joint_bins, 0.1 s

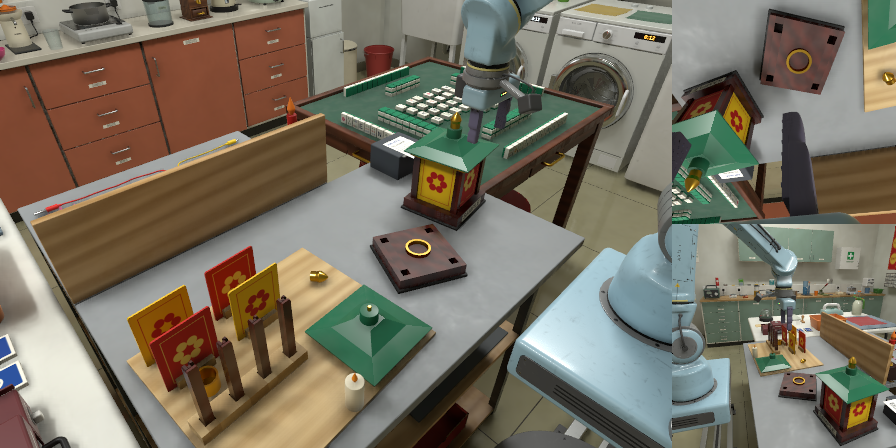R joints -19 5 -10 126 -15 58 -8, 398 56 326, 0 0 -100, 0 100 0, 72. Torso joints 584. Base. Camera 32 695 665, 60 -53 -60, -67 -74 -2

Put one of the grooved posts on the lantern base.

128 128 128 128 128 128 128 255 128 128 150 128
